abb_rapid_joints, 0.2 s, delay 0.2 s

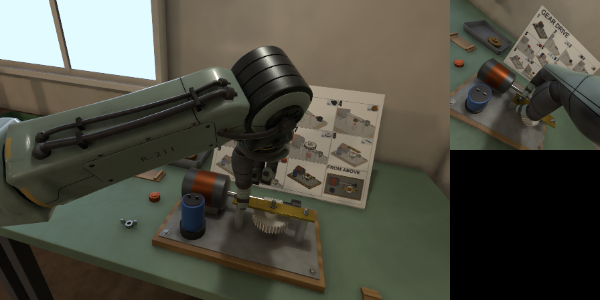R joints 73 31 76 31 -86 -55, 370 -566 117, 0 0 -100, 97 -26 0, 12, tips 19 34 149, 21 77 150, 8 53 90, -13 49 79. Torso joints 720. Camera -3 -504 410, 88 -4 -47, -1 -100 7
MoveAbsJ [73.4,30.7,76.0,31.1,-85.9,-54.5], vmax, fine, tool0;
g_MoveTo 11.9;
Set_thumb [19.3,33.9,149.0];
Set_index [20.6,77.3,149.6];
Set_middle [8.2,52.5,89.7];
Set_ring [-13.4,48.7,79.5];
Set_torso [719.6];

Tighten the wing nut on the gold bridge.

MoveAbsJ [76.3,29.5,78.1,32.0,-87.7,-56.4], vmax, fine, tool0;
g_MoveTo 12.9;
Set_thumb [19.1,34.1,149.0];
Set_index [20.0,79.7,150.2];
Set_middle [7.4,52.6,89.0];
Set_ring [-13.4,48.7,78.9];
